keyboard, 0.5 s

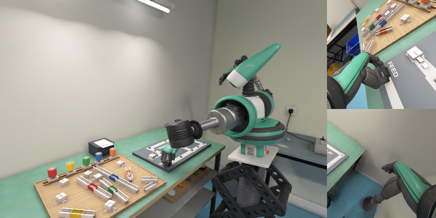R 518 85 1430, -1 100 0, -75 0 66, 96, tips 15 -12 123, 21 106 124, 4 106 125, -13 107 122, -28 104 102. L 40 494 896, 0 100 9, 65 -7 76, 24, tips 14 -28 124, 23 -66 125, 6 -67 125, -11 -43 56, -22 -42 51. Base. Camera 1351, 1 21 98, 100 -3 0

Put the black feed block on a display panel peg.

L> r14 x15 thumb 0 2 1 index 0 0 1
